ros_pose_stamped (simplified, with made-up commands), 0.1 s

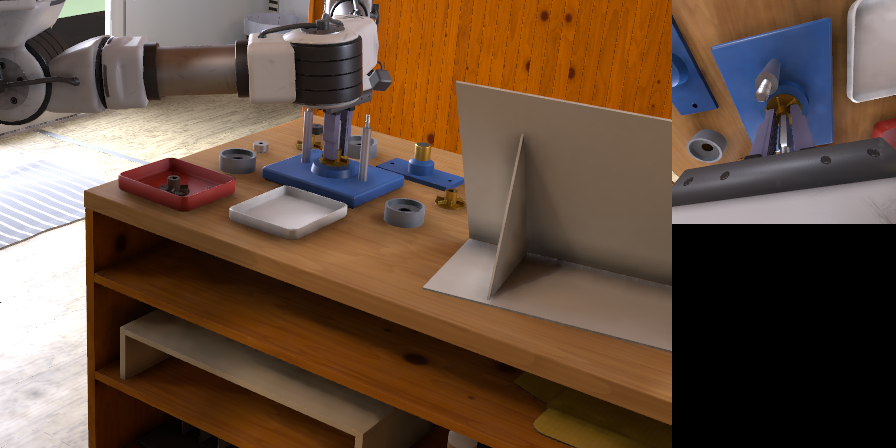R 751 144 58, -1 1 -100, -88 -47 1, 18. Base. Camera -37 -1320 608, 44 81 -38, 89 -45 7
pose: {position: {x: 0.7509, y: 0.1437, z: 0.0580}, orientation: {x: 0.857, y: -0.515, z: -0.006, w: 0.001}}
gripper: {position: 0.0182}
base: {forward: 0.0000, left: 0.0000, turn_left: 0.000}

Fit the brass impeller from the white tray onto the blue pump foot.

pose: {position: {x: 0.7509, y: 0.1437, z: 0.0560}, orientation: {x: 0.857, y: -0.515, z: -0.006, w: -0.001}}
gripper: {position: 0.0322}
base: {forward: 0.0000, left: -0.0003, turn_left: 0.000}
